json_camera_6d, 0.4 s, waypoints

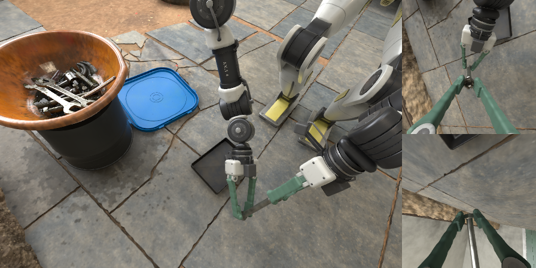R 127 239 613, 1 100 -2, 87 0 49, 23. L 192 149 495, -39 57 72, 85 -7 52, 23. Camera 747, 8 -55 -83
{"right": {"position": [0.127, 0.239, 0.613], "rotation": [-0.485, 0.020, 0.874, 0.874, -0.003, 0.485], "gripper": 0.023}, "left": {"position": [0.192, 0.149, 0.495], "rotation": [-0.352, -0.816, 0.458, 0.850, -0.074, 0.522], "gripper": 0.023}}

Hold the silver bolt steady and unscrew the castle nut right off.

{"right": {"position": [0.126, 0.239, 0.614], "rotation": [-0.481, 0.015, 0.876, 0.877, -0.003, 0.481], "gripper": 0.000}, "left": {"position": [0.192, 0.148, 0.494], "rotation": [-0.340, -0.817, 0.466, 0.857, -0.064, 0.512], "gripper": 0.001}}
